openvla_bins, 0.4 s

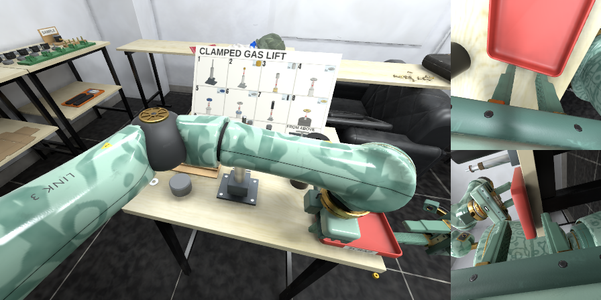R 384 178 391, -100 -3 4, 0 74 67, 44. L 195 153 398, 5 58 81, -20 80 -57, 30. Base. Head 9 43. Camera 1186, 0 -74 -68

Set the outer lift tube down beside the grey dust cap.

128 128 128 128 128 128 102 128 122 123 128 128 128 162 128 128 128 128 128
